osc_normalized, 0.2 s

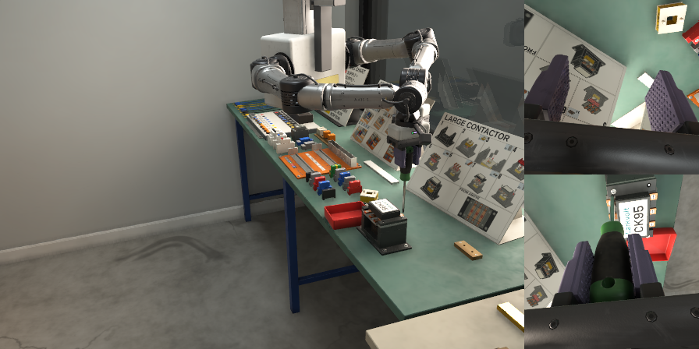R 693 -289 268, 1 0 -100, -36 -93 0, 31. L 573 -106 258, 1 -6 -100, -99 -13 0, 75. Base. Camera 1372 -1295 763, -73 55 -40, 63 78 -7

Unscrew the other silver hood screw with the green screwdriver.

[-0.002, -0.004, 0.003, 0.000, -0.002, -0.616, 1.00, 0.000, 0.000, 0.000, 0.000, 0.000, 0.000, -0.59, 0.000, 0.000, 0.000]
